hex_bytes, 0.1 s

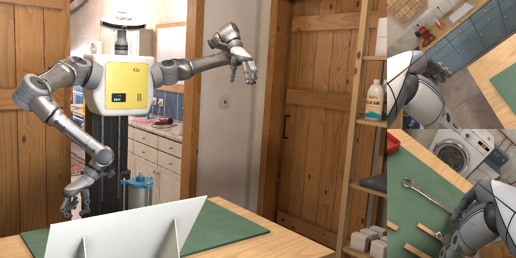R -397 563 1403, 0 100 0, -82 0 -57, 12, tips 16 31 122, 18 71 123, 6 47 80, -11 43 71. L 202 73 1779, 0 100 0, -56 0 83, 104, tips 9 10 133, 25 -112 135, 7 -113 135, -11 -113 131. Base. Camera 626, 1 16 99, 100 -4 0

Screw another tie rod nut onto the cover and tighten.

7F57EF8727FE7FB818EB480080080080080D800800800800800800800800800800800800800000800800800800800800800800800800800800800800800
